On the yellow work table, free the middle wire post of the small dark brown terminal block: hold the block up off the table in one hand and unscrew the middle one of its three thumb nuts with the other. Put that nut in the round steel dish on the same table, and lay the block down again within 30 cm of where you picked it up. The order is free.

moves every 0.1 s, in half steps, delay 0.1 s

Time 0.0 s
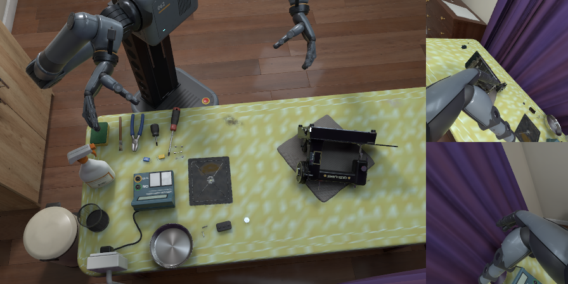C564 R436695367556542429420506440096t517487622i529606624m506607625r482607621e362729427 L564730442445547431417472548096t517513622i529394624m506393625r482393621e561734570

hold
Rm500498500
Rm500481499r501490501
Rm500456486r504458495
Ri500499500m500445464r505437468
Rm500458457r504449448
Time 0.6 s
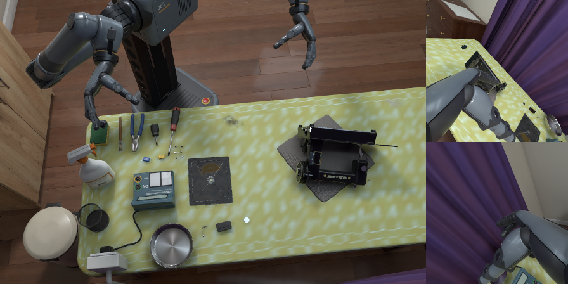C564 R436695367556542429420506440086t517487622i529606624m506573617r485578620e362729427 L564730442445547431417472548096t517513622i529394624m506393625r482393621e561734570

Rm500482469r501477454
hold
Rm500499494r500500492
Rm500500496
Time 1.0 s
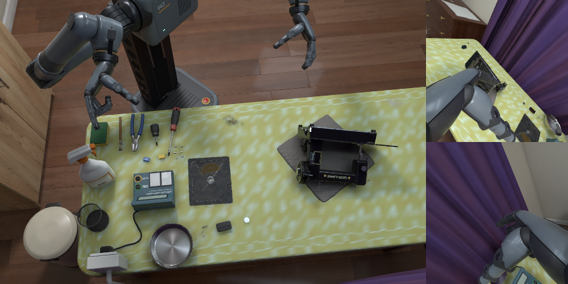C564 R436695367556542429420506440071t517487622i529605624m506544579r487540569e361729427 L564730442445547431417472548096t517513622i529394624m506393625r482393621e561734570

Rr500500499 Lm500502500
Rm500500498 Lm500519499r501511502
Lm500544486r504542495
Li500501500m500555464r505563468
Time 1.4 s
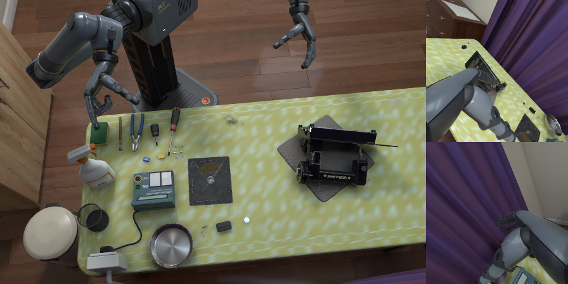C564 R436695367556542429420506440071t517487622i529605624m506544575r487540567e361729427 L564730442445547431417472548096t517513622i529394624m506405624r483400622e561734570

Lm500541457r504551450
Lr501524457
Lm500505487
Lm500502494r500501493
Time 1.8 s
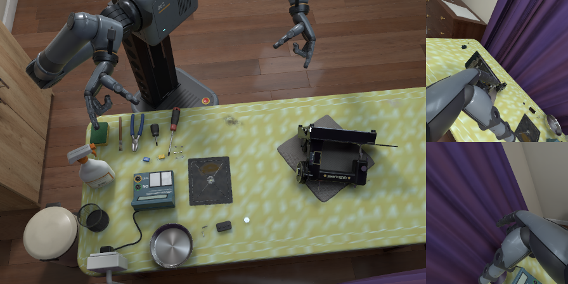C564 R436695367556542429420506440071t517487622i529605624m506544575r487540567e361729427 L564730442445547431417472548071t517513622i529395624m506456581r487460574e561734570

Lm500500495r500500495
Lr500499496
R506502499501498497500
R515508499505494493500
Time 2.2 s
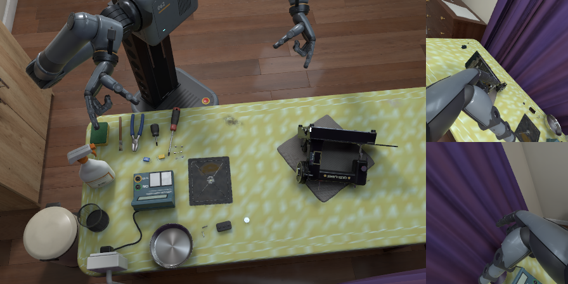C564 R436695367556542429420506440071t517487622i529605624m506544575r487540567e361729427 L564730442445547431417472548071t517513622i529395624m506456575r487460567e561734570

R524512499508488489500
R530516498511484486500
R540520500514482480500
R548520503520478472500
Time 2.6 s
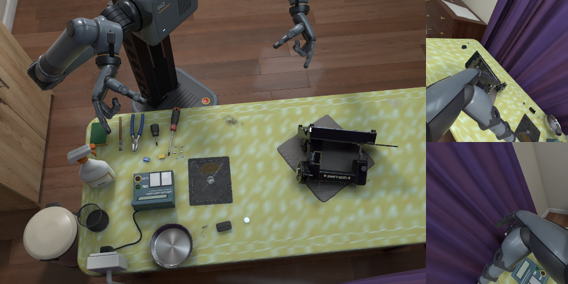C564 R442698367567541438427518434071t517487622i529605624m506544575r487540567e362730426 L564730442445547431417472548071t517513622i529395624m506456575r487460567e561734570

R557520507524476468500
R563518511528474462500e506512495
R568514516533472455500e508516494
R568506520539470447500e512524492
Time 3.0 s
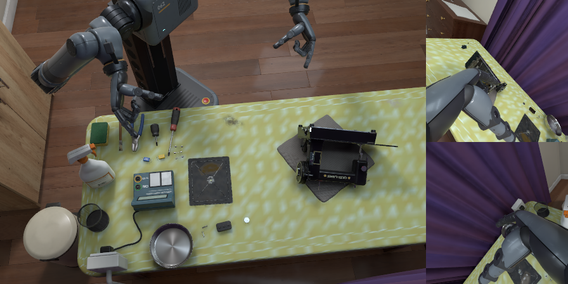C564 R458702370588528462453554430071t517487622i529605624m506544575r487540567e365733424 L564730442445547431417472548071t517513622i529395624m506456575r487460567e561734570

R569496522545472442500e515522490
R566484521552474439500e518524487
R563472518558476433500e520524486
R554460509567478427500e521526488
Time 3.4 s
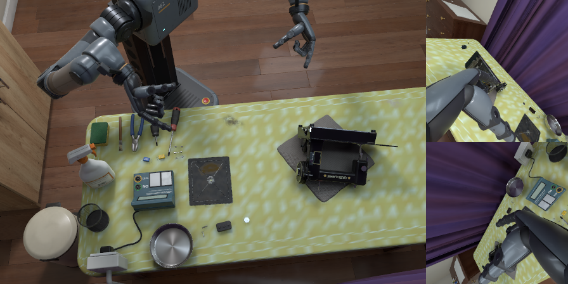C564 R472699375598498483493585449071t517487622i529605624m506544575r487540567e367736422 L564730442445547431417472548071t517513622i529395624m506456575r487460567e561734570

R543448497575480425500e524524486
R530444479581484424500e528524484
R519444457590488424500e527530487
R509448433597490425500e532528484
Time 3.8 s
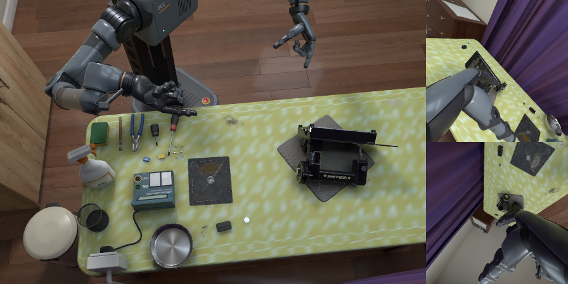C564 R480686372587454479548588505071t517487622i529605624m506544575r487540567e372741419 L564730442445547431417472548071t517513622i529395624m506456575r487460567e561734569

R500460411602492427500e536524482
R496482388607496432500e535524485
R492506370610498434500e537522484
R491534360614500437500e538524486
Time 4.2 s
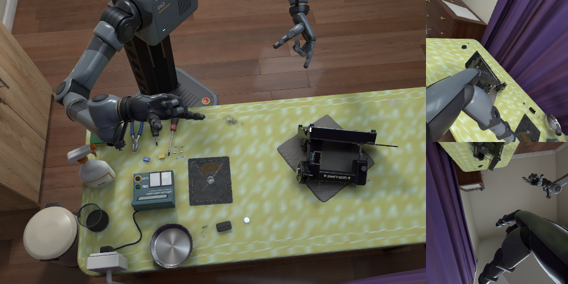C564 R480680349560447440579525556071t517487622i529605624m506544575r487540567e380745415 L564730442445547431417472548071t517513622i529395624m506456575r487460567e561734570

R493562354614502442500e538520486
R495586360614504446500e536514487
R496610370613506449500e535516489
R497628385612508451500
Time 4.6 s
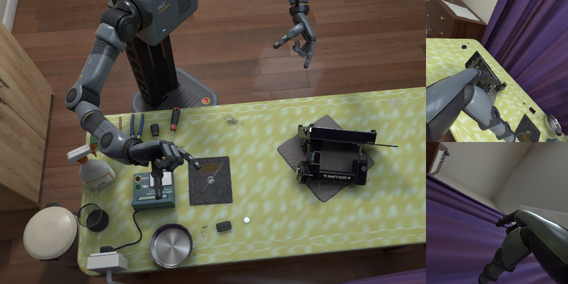C564 R478700314544501410570437533071t517487622i529605624m506544575r487540567e390749411 L564730442445547431417472548071t517513622i529395624m506456575r487460567e561734570

R500642402610510457500
R502648423605512459500
R506648444600512464500e528508493
R509646464595512466500e528508493
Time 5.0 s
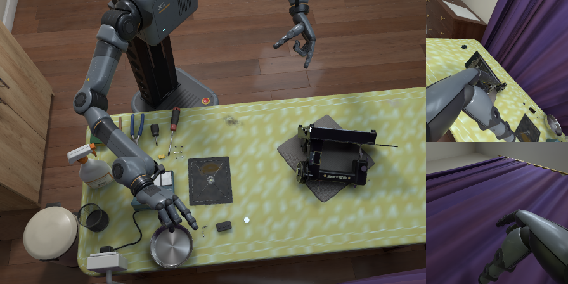C564 R479730298545549425548416474071t517487622i529605624m506544575r487540567e394750409 L564730442445547431417472548071t517513622i529395624m506456575r487460567e561734570

R513640485590512471500e524506495
R513630500585514474500e522504496
R517618512578512477500e521502497
R517604521571512481500e520500495
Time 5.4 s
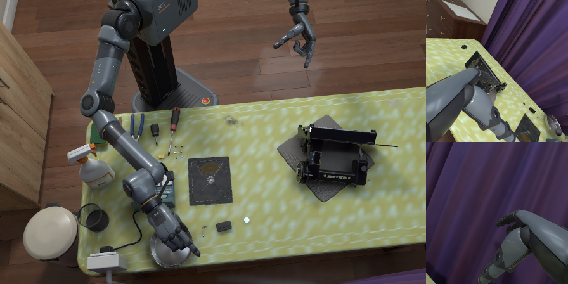C564 R482762298554576465527444422071t517487622i529605624m506544575r487540567e400751408 L564730442445547431417472548071t517513622i529395624m506456575r487460567e561734570

R516590528565510483500e515498495
R518578531558508487500e515498495
R515564530549506491500e514498497
R514550529541506493500e513498498
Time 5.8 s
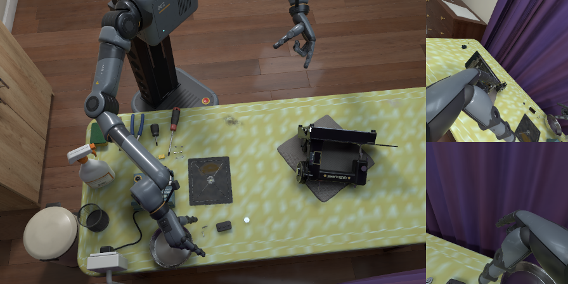C564 R486781305562578498516485403071t517487622i529605624m506544575r487540567e404752407 L564730442445547431417472548071t517513622i529395624m506456575r487460567e561734570

R511540526535506494500e508498498
R509528522526504494500e504498498
R505518515518502496500
R503510510511500499500
